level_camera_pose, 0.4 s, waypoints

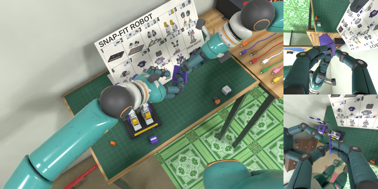R 56 598 399, -68 73 -8, 50 54 67, 2, tips 0 -11 144, 12 8 146, -12 8 146. L 15 600 371, 54 60 59, -68 -10 73, 22, tips 0 20 145, 12 -16 146, -12 -22 147. Base. Camera 898, -11 88 47, 99 12 0
R514650350432573492550554567002t500500500i500500500m500500500 L504650343554560559432490573022t500500500i500500500m500500500 B500500500

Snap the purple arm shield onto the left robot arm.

R513655351435576499555548568000t500509496i500493497m500492497 L489649337544575548463466586023t500501501i500497501m500502500
